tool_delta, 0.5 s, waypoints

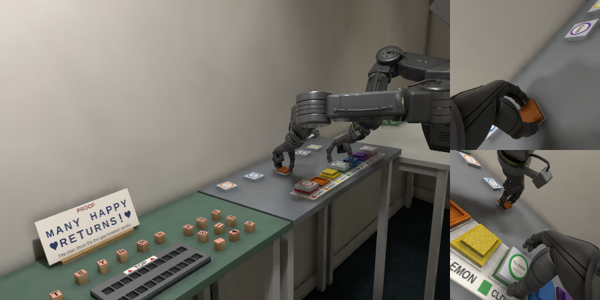R 400 508 1473, -2 100 1, -72 -2 69, 69, tips 12 -2 104, 20 78 105, 5 80 105, -9 35 51, -18 33 47. L 199 528 1484, 0 100 0, 67 0 -75, 37, tips 13 -15 104, 20 -64 105, 6 -64 105, -9 -36 47, -18 -35 43. Base. Camera 555, -1 29 96, 100 5 0

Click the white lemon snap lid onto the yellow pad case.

R426587485500500501496t501502500m500499500r500499505l501500502 L490591459500500501485t502479495i499510498m500510497r500501500l500500500 B500499500
